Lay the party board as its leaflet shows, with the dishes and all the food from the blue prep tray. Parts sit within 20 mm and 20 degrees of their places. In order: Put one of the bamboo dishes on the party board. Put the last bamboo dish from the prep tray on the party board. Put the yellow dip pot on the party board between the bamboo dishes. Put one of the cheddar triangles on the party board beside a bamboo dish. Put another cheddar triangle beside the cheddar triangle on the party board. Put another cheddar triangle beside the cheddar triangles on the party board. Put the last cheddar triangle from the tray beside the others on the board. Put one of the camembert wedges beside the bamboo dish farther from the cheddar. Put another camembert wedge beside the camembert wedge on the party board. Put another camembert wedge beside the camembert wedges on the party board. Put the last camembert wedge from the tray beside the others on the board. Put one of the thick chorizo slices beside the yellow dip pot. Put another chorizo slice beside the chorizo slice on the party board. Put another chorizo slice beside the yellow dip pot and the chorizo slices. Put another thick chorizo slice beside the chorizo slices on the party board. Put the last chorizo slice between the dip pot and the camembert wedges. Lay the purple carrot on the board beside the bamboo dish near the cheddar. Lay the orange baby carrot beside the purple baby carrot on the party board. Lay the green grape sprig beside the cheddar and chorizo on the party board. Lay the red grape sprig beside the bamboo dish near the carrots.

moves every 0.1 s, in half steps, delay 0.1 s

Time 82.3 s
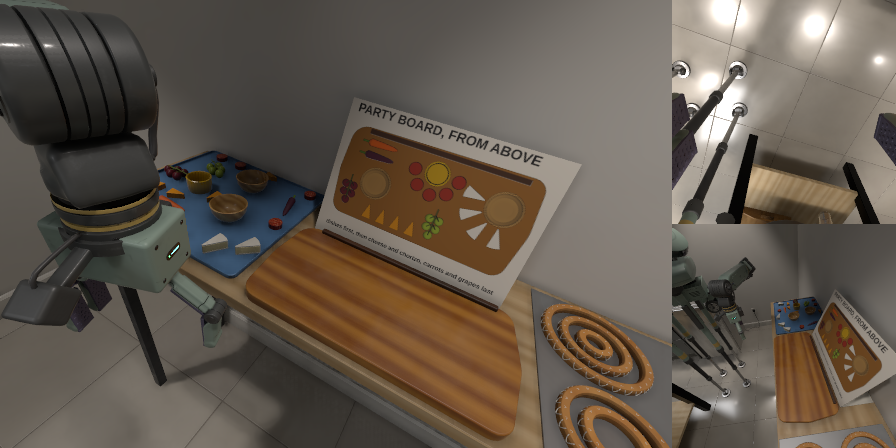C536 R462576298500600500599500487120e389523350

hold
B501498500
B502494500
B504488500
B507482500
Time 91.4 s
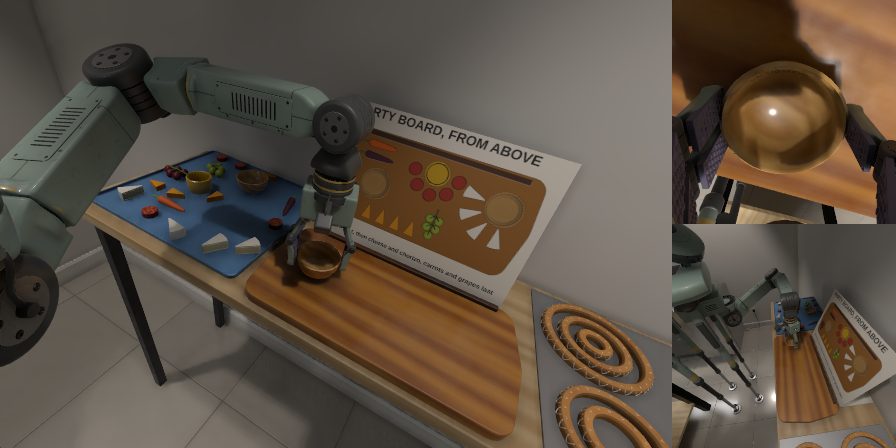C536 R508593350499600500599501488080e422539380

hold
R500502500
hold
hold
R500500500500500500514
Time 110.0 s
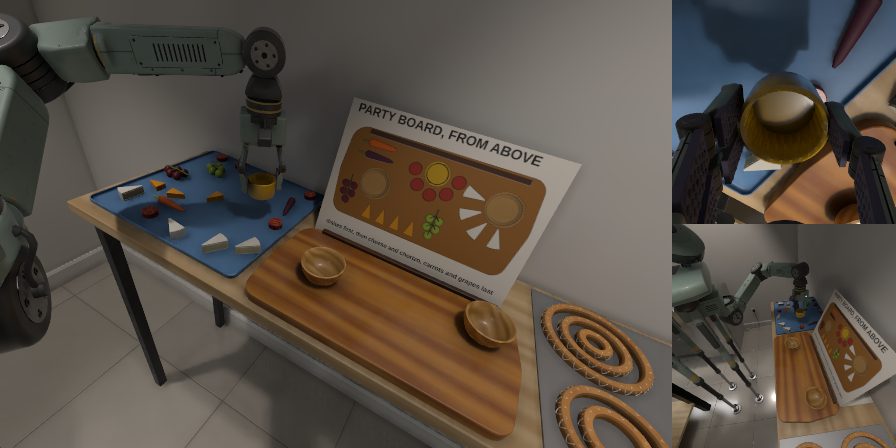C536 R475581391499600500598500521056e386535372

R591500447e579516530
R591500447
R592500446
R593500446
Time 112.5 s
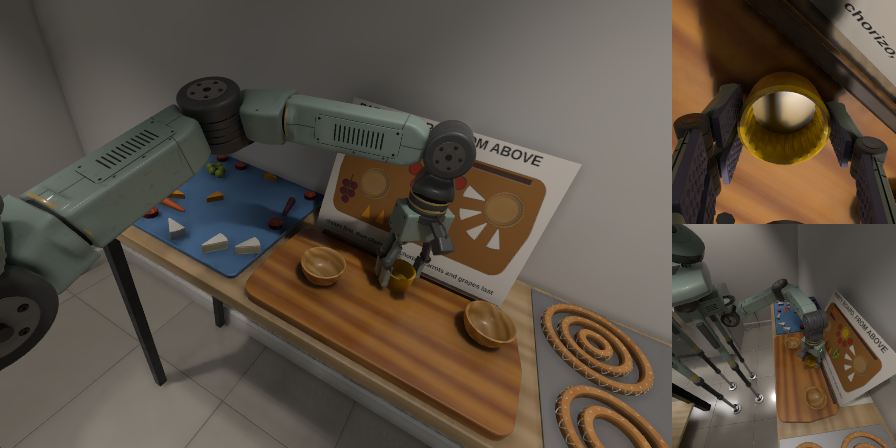C536 R545595351500600500598500522064e458543372

R500498500
R500492500
R500484500
R499468502
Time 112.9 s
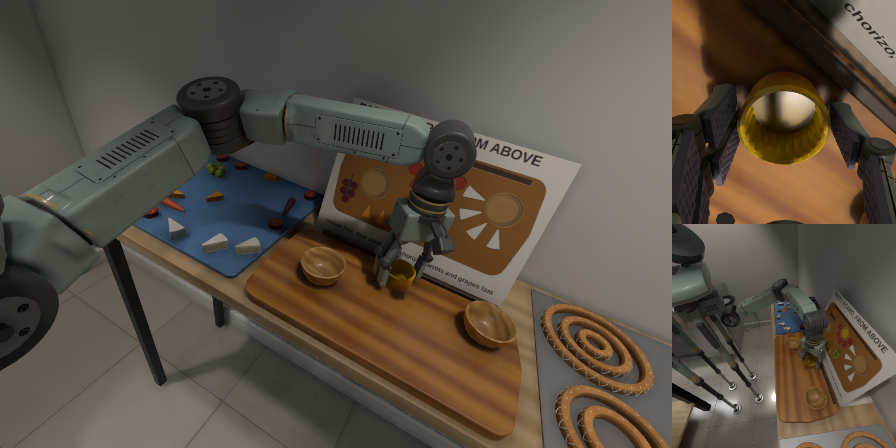C536 R545595351500600500598500522065e458543372

R494456504
R473462510500496500500
R452472522500494500500
R429486533500492500500
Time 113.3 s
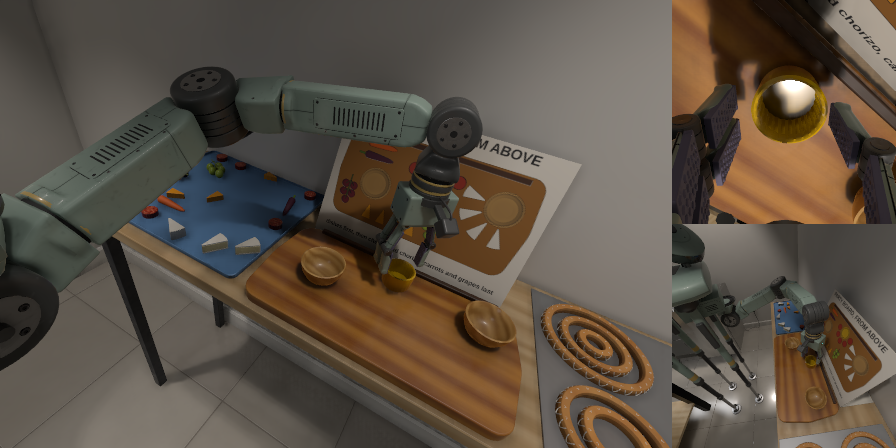C536 R543587352500600500597500523065e455539372

R413494541499490502471
R403500543499490502500
R404500541499490502500
R403500543499488502500
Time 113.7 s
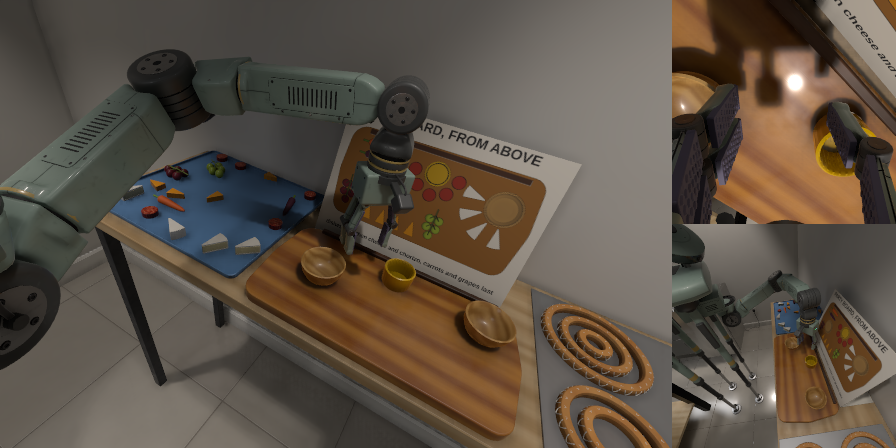C536 R525585360500600500596500530059e437537377

R405500544499488502500
R402500545499490502500
R402500545499490502500
R403502543499488502500
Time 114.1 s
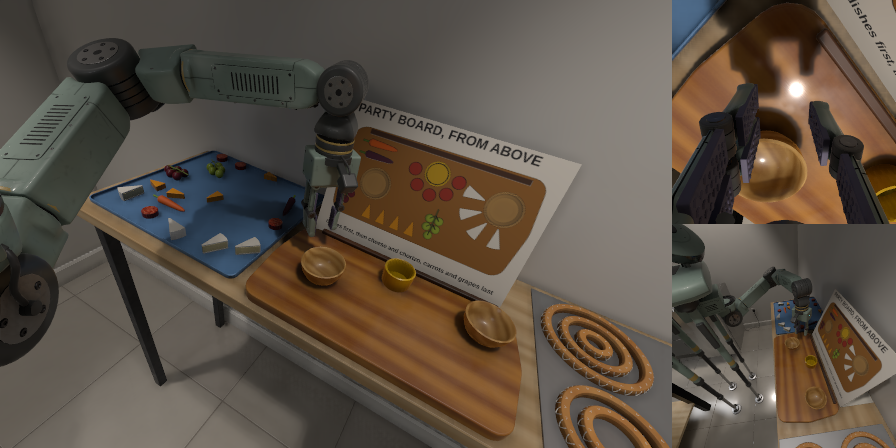C536 R503585370500600500593500538036e414538380

R403500543499488502500
R402500545500490500500
R405500544500490500500
R402500545499490502500
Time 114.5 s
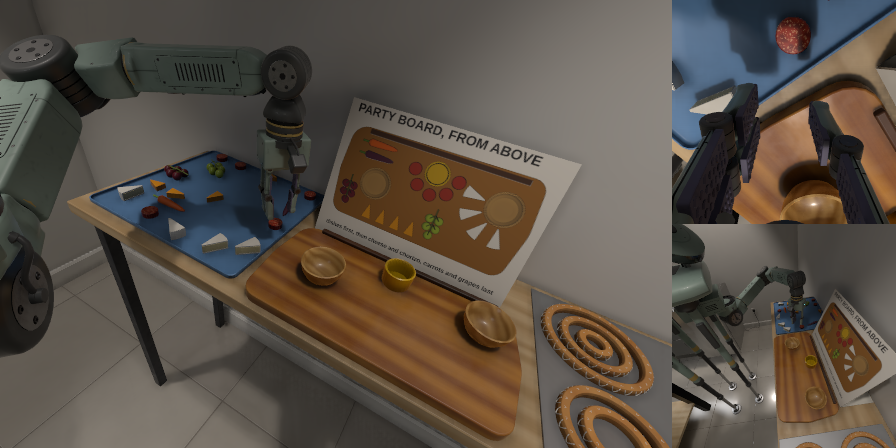C536 R482585379501600500589499545036e393541377

R403500543499490502500
R403500543499488502500
R403500543499488502500
R405500544499490502500
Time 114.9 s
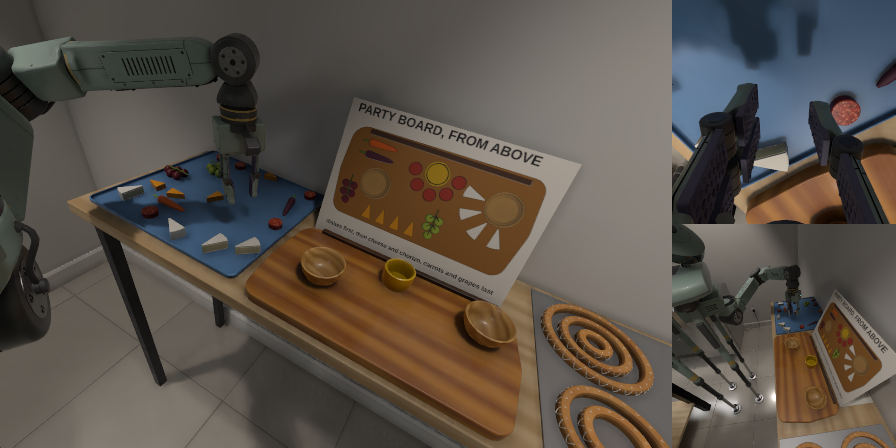C536 R460585388501600500585499552036e374545370

R404500546501490503500e435494450
R405500544502488501500e442472440
R405500542502488501500
R402500545500488500500
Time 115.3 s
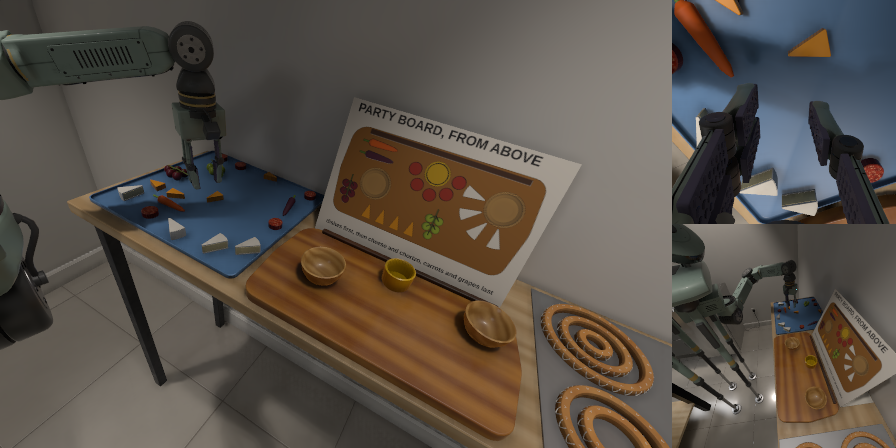C536 R439585398500600500581500559036e360545360

R405502544499490502500
R408502541499490502500e468506465
R414506537502490501500e475482460
R435520530502492501500e480484467
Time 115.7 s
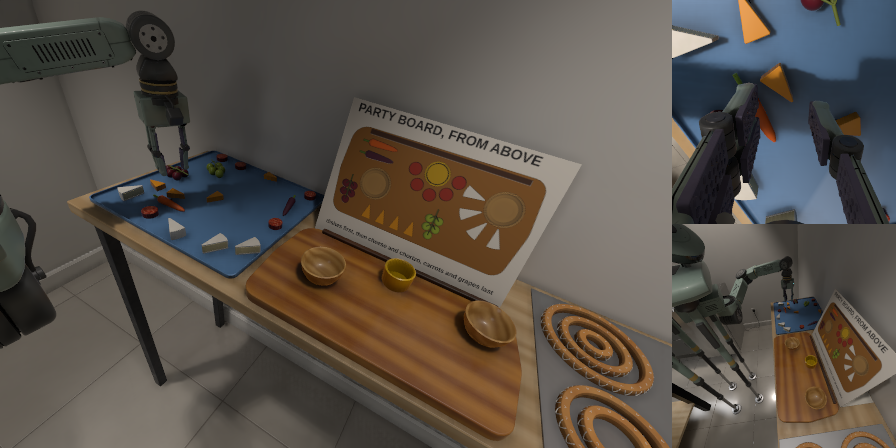C536 R415585408501600500575500567036e349545348

R461534517
R482536509
R494530504
R500516500
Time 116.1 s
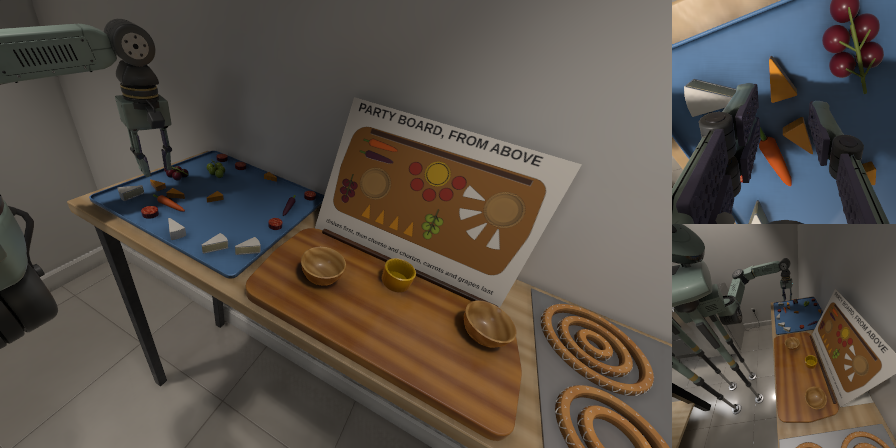C536 R407591412501600500573500568036e347547346

hold
hold
hold
R500502500
R500504500
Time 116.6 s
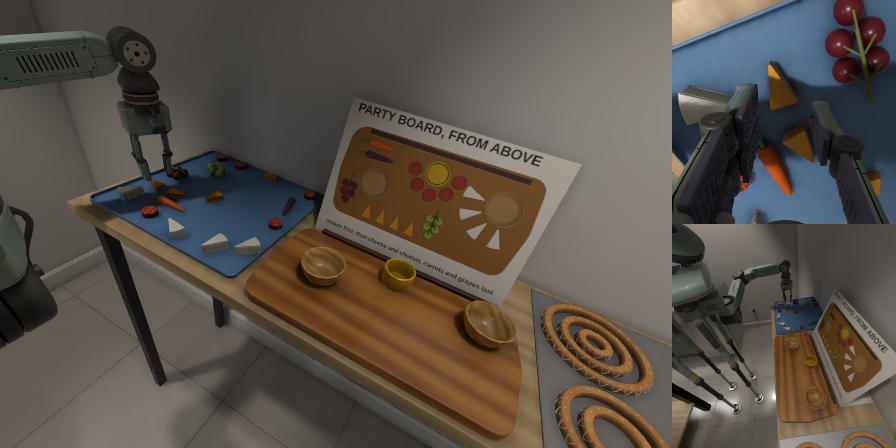C536 R407593412500600500573500568036e347548346

R500514500
R500524500
R500532500
R500536500
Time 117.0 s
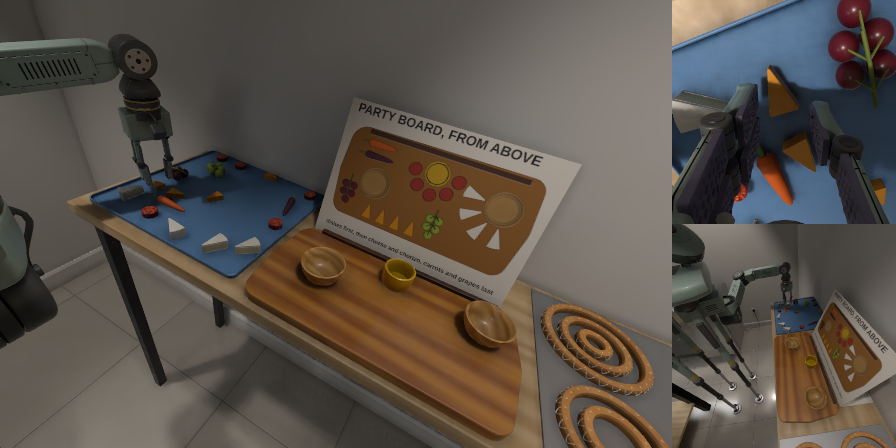C536 R407597412500600500573500568036e346549346

R500528500
R500514500
R501508498
hold
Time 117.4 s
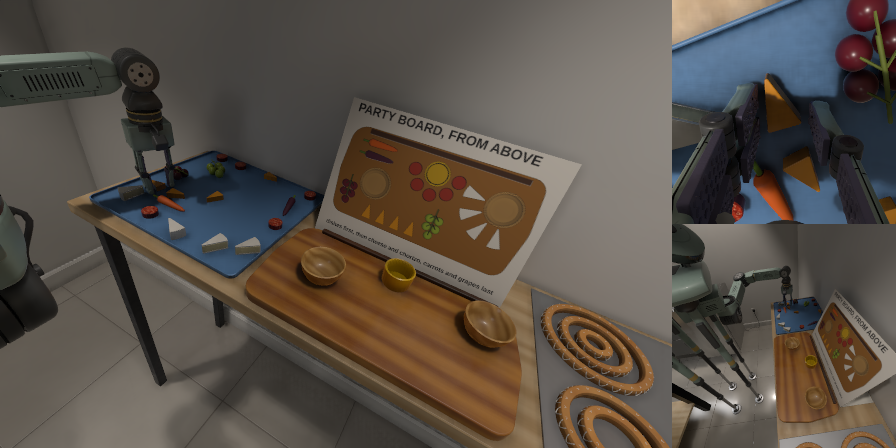C536 R407602412500600500573500568036e345552347

hold
R500498500500500500482
hold
hold
hold
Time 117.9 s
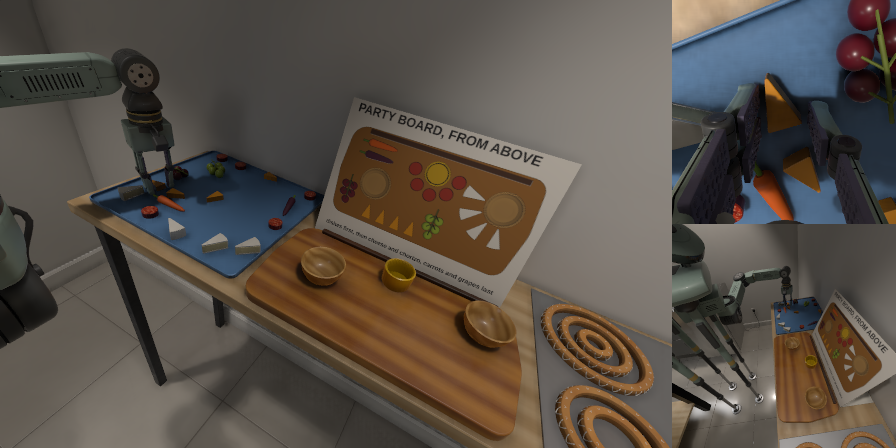C536 R407602412500600500573500568032e345552346

hold
hold
R500500500500500500493
R500500500500500500504
hold
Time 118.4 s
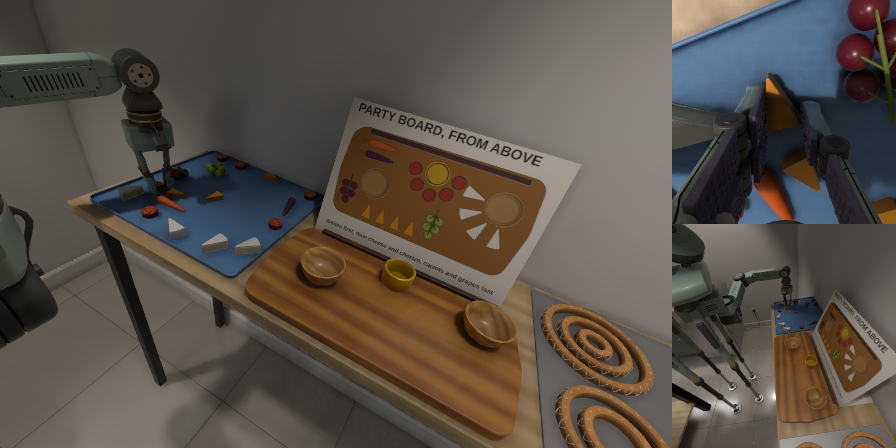C536 R407602412500600500573500568023e345552346

hold
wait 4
R500488500
R502472501
R506454496500502500500
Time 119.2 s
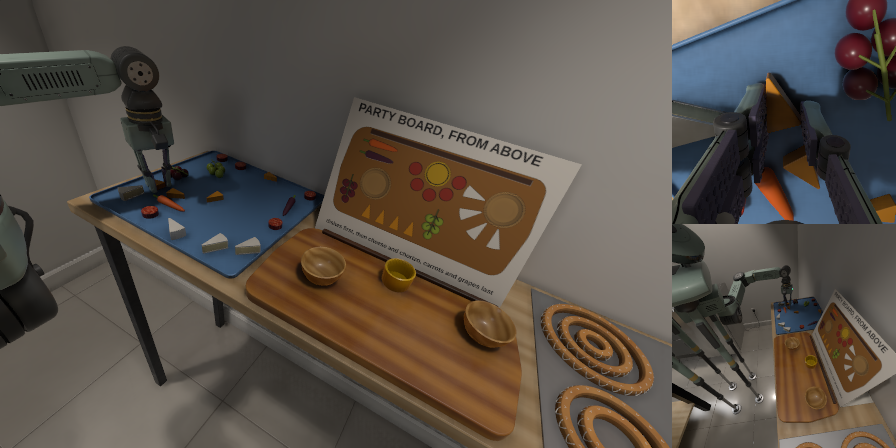C536 R407601412500600500573500568023e345552346

R514442489500506500500
R532440469499516502500
R554444450499526502500
R569460437500534500500
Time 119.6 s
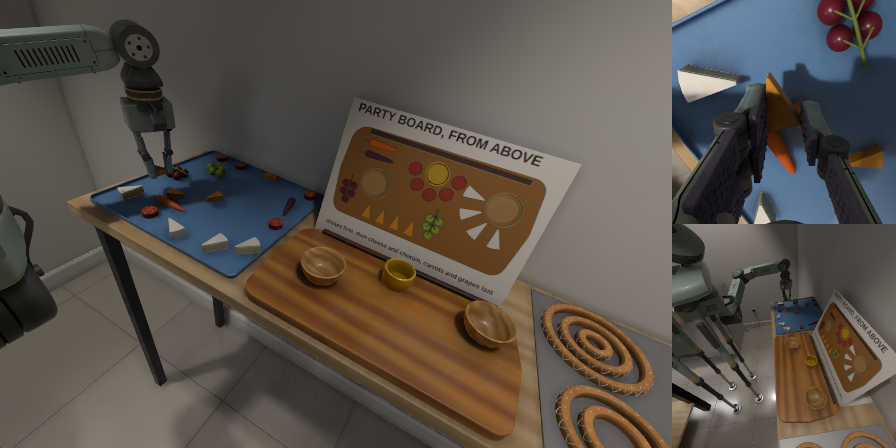C536 R415587405499600501581500559023e348544347

R573480433498536499500
R578492428498538499500
R577498430498538499500
R579502431498538499500
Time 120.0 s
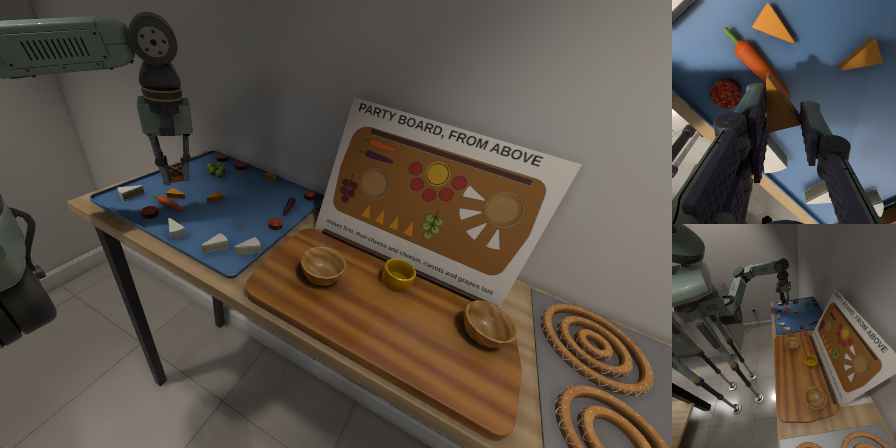C536 R429584392500600501593500538023e351543349

R577502430498538499500
R578500428498538499500e541486535
R578500428498538499500
R579502429498538499500
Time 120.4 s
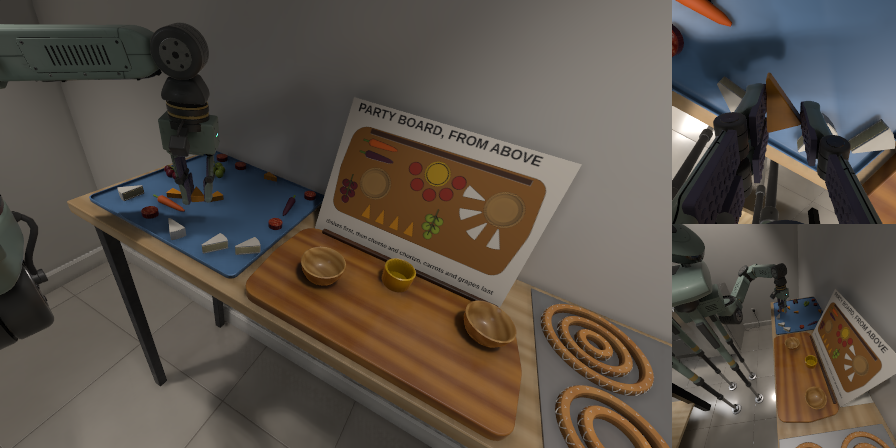C536 R446584377499600501599501510023e358541357

R579502429498538499500
R579500431499538497500
R577500430499538497500
R577500430498538499500
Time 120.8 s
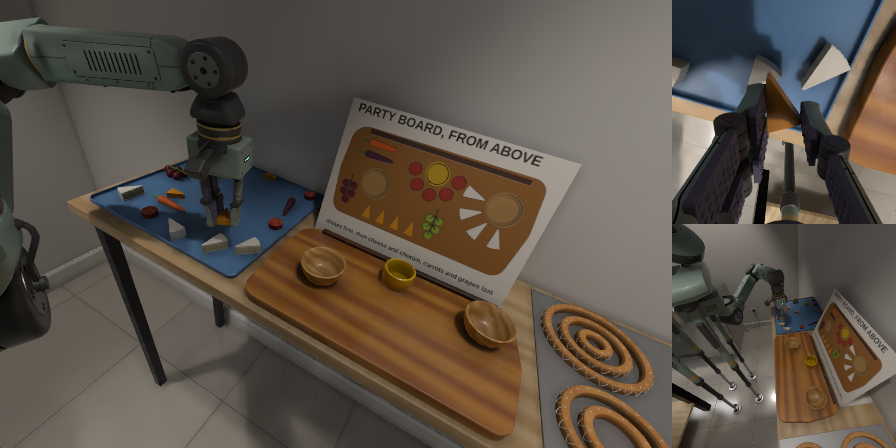C536 R464584361500600501598501480023e373538366

R579500431498538499500e597496543
R579500431498538499500e609510544
R577502430499538497500e610506534
R576508432499536497500e608496519
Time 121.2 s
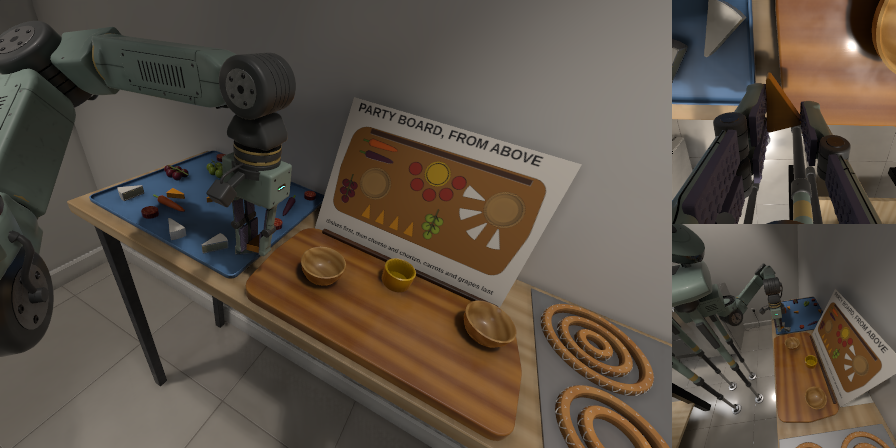C536 R481584345499600500588501453023e395536376

R573516433500536500500e609498513
R561532445500530500500e600530518
R549544457499524497500e585548517
R529550476499514497500
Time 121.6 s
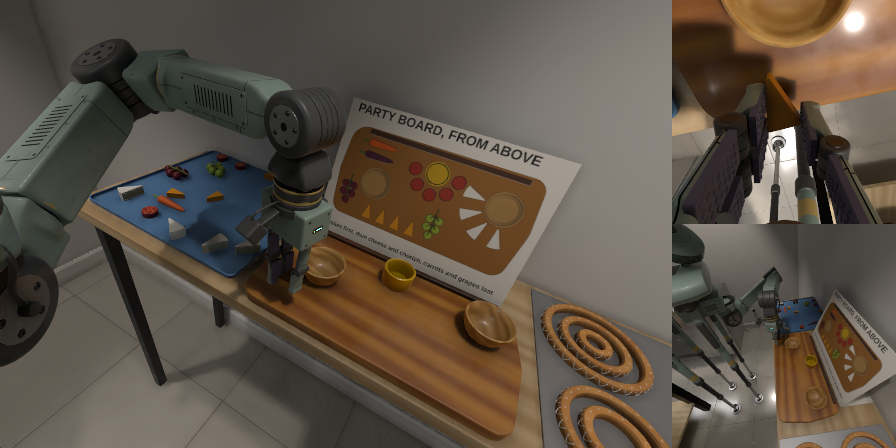C536 R497591331499600500573501431023e423541381

R511546490
R501530498
R499516502
R499506502
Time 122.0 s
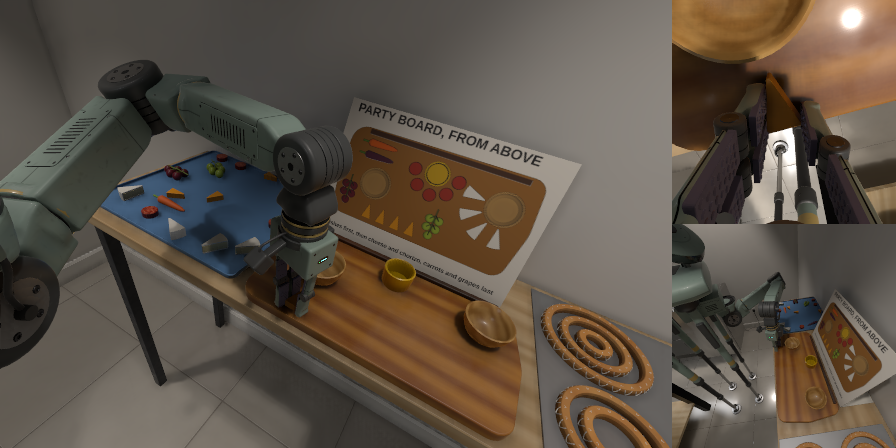C536 R498598330500600500571500429023e425544382

hold
R500502500
hold
R500502500500500500514
R500502500500500500506
hold
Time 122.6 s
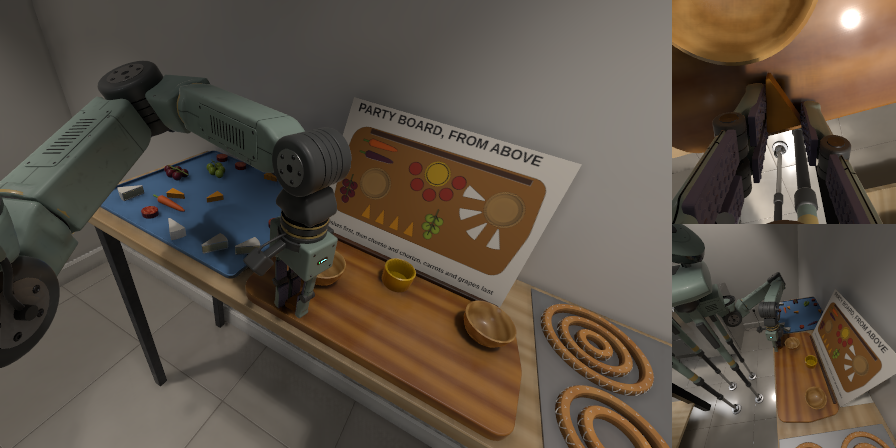C536 R498598330500600500571500429029e425544382

hold
R500498500
R500492500
R500484500
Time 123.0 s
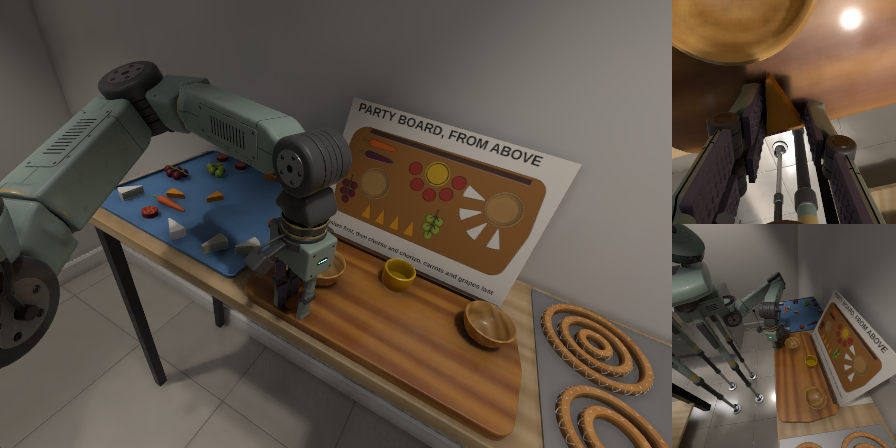C536 R498598330500600500571500430029e425544382

R497466501
R493452506
R479452521500496500500
R462458540500490500500
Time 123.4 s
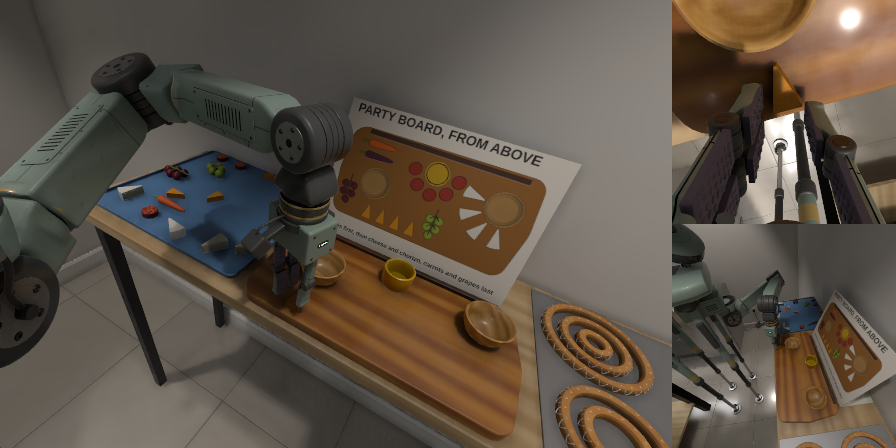C536 R496588332500600500572500430029e421541381

R443476557500486500500
R430492569499486502518
R426498574499484502500
R423500575501482503500e388506479
